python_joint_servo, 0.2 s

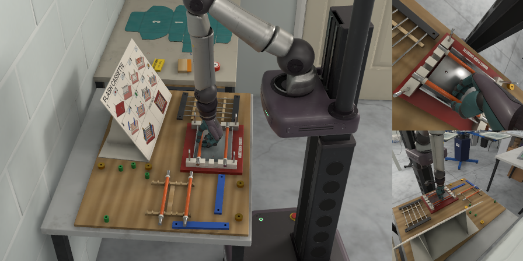R joints 14 59 -3 124 -136 -2 -49, 346 -103 48, 53 -11 -84, -83 15 -54, 9, tips 15 34 124, 24 59 125, 6 58 125, -10 43 56, -22 41 51. Torso joints 798. Base. Camera 482 1424 1345, -6 -77 -63, -100 9 -1
arm.servo_j([0.246, 1.031, -0.048, 2.157, -2.367, -0.034, -0.856])
arm.gripper.move(0.009)
arm.move_thumb(0.015, 0.034, 0.124)
arm.move_index(0.024, 0.059, 0.125)
arm.move_middle(0.006, 0.058, 0.125)
arm.move_ring(-0.010, 0.043, 0.056)
arm.move_little(-0.022, 0.041, 0.051)
torso.move(0.798)
base.move(0.000, 0.000, 0.000)

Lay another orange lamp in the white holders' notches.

arm.servo_j([0.248, 1.025, -0.047, 2.164, -2.367, -0.030, -0.857])
arm.gripper.move(0.011)
arm.move_thumb(0.015, 0.033, 0.124)
arm.move_middle(0.006, 0.059, 0.125)
arm.move_little(-0.021, 0.041, 0.051)
